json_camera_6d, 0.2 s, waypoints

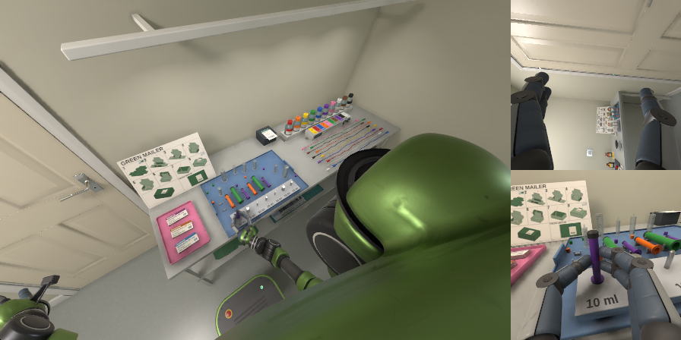R -89 234 882, -44 -69 57, 90 -35 27, 7, tips 0 -13 144, 12 11 146, -12 11 146. L -643 297 416, -92 -30 24, 0 62 78, 126, tips 0 75 145, 12 -74 147, -12 -74 147. Base. Head -33 52. Camera 899, 0 -62 -78
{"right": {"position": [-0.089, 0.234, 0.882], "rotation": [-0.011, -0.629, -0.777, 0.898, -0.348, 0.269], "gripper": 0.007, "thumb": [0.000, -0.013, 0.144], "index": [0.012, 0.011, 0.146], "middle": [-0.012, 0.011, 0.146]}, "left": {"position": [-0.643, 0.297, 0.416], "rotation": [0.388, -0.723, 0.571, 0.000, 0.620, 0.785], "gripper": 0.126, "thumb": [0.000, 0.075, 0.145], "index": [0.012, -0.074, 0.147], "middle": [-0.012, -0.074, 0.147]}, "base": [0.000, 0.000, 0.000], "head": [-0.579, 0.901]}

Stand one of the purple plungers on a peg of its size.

{"right": {"position": [-0.089, 0.234, 0.881], "rotation": [-0.012, -0.631, -0.776, 0.898, -0.348, 0.269], "gripper": 0.008, "thumb": [0.000, -0.014, 0.144], "index": [0.012, 0.013, 0.146], "middle": [-0.012, 0.012, 0.146]}, "left": {"position": [-0.642, 0.297, 0.416], "rotation": [0.388, -0.723, 0.571, 0.001, 0.620, 0.785], "gripper": 0.126, "thumb": [0.000, 0.075, 0.145], "index": [0.012, -0.074, 0.147], "middle": [-0.012, -0.074, 0.147]}, "base": [0.000, 0.000, 0.000], "head": [-0.579, 0.901]}
